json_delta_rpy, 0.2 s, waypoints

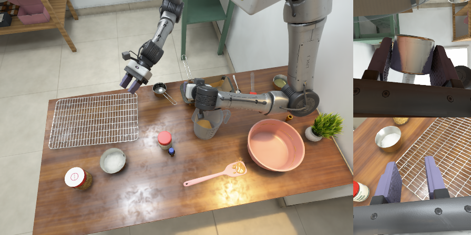R 516 -4 195, 88 29 -37, 30 -95 -3, 36. L 285 129 172, -24 -72 -65, 86 -47 20, 54. Base. Camera 622 520 896, -25 -38 -89, -83 56 -1

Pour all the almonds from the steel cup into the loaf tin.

{"right": {"position": {"x": 0.1, "y": 0.1, "z": 0.1}}, "left": {"position": {"x": -30.0, "y": -13.4, "z": -6.7}, "rotation": {"roll": 0.4, "pitch": -7.3, "yaw": -6.5}, "grip": 0.47}}
